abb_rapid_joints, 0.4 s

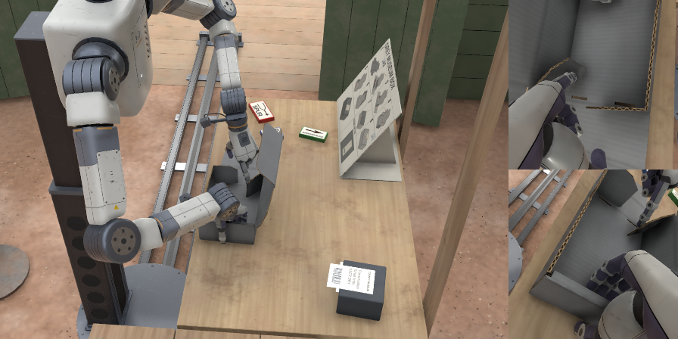R joints 9 39 -52 103 52 -53 -42, 328 -119 821, -2 -11 -99, 14 98 -12, 40, tips 15 19 124, 21 74 126, 4 75 125, -12 75 122, -28 77 109. L joints 48 45 -99 110 37 -53 29, 332 141 850, -22 29 -93, -56 74 37, 58, tips 16 -19 107, 21 -140 100, 6 -44 75, -10 -40 66, -21 -39 59. Torso joints 880. Base. Camera 484 -1335 2134, -5 75 -66, 100 6 0
T_ROB_R: MoveAbsJ [8.6,39.2,-51.7,102.8,51.7,-53.2,-41.9], vmax, fine, tool0;
T_ROB_R: g_MoveTo 40.1;
T_ROB_R: Set_thumb [15.0,19.3,124.4];
T_ROB_R: Set_index [21.3,74.3,125.7];
T_ROB_R: Set_middle [3.9,74.5,125.2];
T_ROB_R: Set_ring [-12.5,75.1,122.1];
T_ROB_R: Set_little [-27.6,77.4,109.4];
T_ROB_L: MoveAbsJ [47.6,44.7,-99.4,110.3,37.3,-53.4,28.7], vmax, fine, tool0;
T_ROB_L: g_MoveTo 57.6;
T_ROB_L: Set_thumb [16.4,-19.4,106.7];
T_ROB_L: Set_index [21.2,-140.4,100.5];
T_ROB_L: Set_middle [6.2,-43.6,74.5];
T_ROB_L: Set_ring [-9.8,-40.2,65.8];
T_ROB_L: Set_little [-21.2,-38.7,59.4];
Set_torso [880.3];
Set_base [0.0,0.0,0.0];

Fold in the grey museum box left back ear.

T_ROB_R: MoveAbsJ [8.6,38.6,-52.4,100.8,49.5,-53.7,-41.7], vmax, fine, tool0;
T_ROB_R: g_MoveTo 40.8;
T_ROB_R: Set_thumb [15.1,19.4,124.4];
T_ROB_R: Set_index [20.6,76.1,126.4];
T_ROB_R: Set_middle [3.9,74.2,125.4];
T_ROB_R: Set_ring [-12.4,75.3,121.7];
T_ROB_R: Set_little [-27.5,77.2,109.4];
T_ROB_L: MoveAbsJ [46.8,43.0,-98.0,110.9,34.6,-56.8,37.6], vmax, fine, tool0;
T_ROB_L: g_MoveTo 59.5;
T_ROB_L: Set_thumb [16.4,-18.5,106.4];
T_ROB_L: Set_index [31.3,-144.8,95.0];
T_ROB_L: Set_middle [6.3,-43.6,74.6];
T_ROB_L: Set_ring [-9.8,-40.3,65.3];
T_ROB_L: Set_little [-20.6,-38.8,59.1];
Set_torso [879.2];
Set_base [0.0,-0.1,0.0];
